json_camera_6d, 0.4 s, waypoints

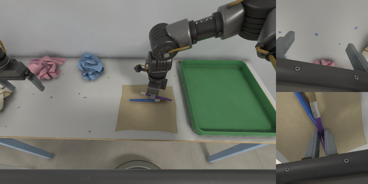R 73 14 626, 0 57 82, 29 -78 55, 12. L -450 -17 538, 0 57 82, -100 0 0, 110. Base. Head 0 55. Camera 568, 0 -57 -82
{"right": {"position": [0.073, 0.014, 0.626], "rotation": [-0.956, -0.239, 0.169, 0.293, -0.783, 0.549], "gripper": 0.012}, "left": {"position": [-0.450, -0.017, 0.538], "rotation": [-0.001, 0.818, -0.575, -1.000, 0.000, 0.000], "gripper": 0.110}, "base": [0.000, 0.000, 0.000], "head": [0.001, 0.959]}

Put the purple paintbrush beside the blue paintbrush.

{"right": {"position": [0.047, 0.030, 0.617], "rotation": [-0.999, -0.027, 0.022, 0.035, -0.817, 0.575], "gripper": 0.009}, "left": {"position": [-0.450, -0.017, 0.538], "rotation": [0.000, 0.819, -0.574, -1.000, 0.000, 0.000], "gripper": 0.110}, "base": [0.000, 0.000, 0.000], "head": [0.002, 0.959]}
